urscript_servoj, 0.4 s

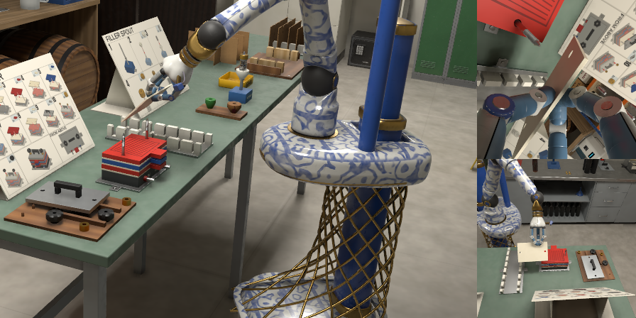R joints -50 18 -30 109 -40 37 83, 575 90 1056, 55 -33 -76, 65 -39 65, 0, tips 0 -10 146, 6 5 146, -6 5 145. Torso joints 528. Base. Camera 775 1931 1635, -23 -90 -38, -97 21 8
servoj([-0.8702, 0.3108, -0.5163, 1.8993, -0.7012, 0.6517, 1.4491])
rq_move(254)
set_thumb([0.000, -0.010, 0.146])
set_index([0.006, 0.005, 0.146])
set_middle([-0.006, 0.005, 0.145])
set_torso([0.528])
set_base([0.000, 0.000, 0.0000])

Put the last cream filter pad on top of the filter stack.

servoj([-1.2161, 0.5178, -0.7195, 1.9178, -1.0697, 0.6611, 2.0068])
rq_move(251)
set_thumb([0.000, 0.005, 0.138])
set_index([-0.010, -0.006, 0.134])
set_middle([0.009, -0.005, 0.134])
set_base([0.000, 0.000, 0.0001])
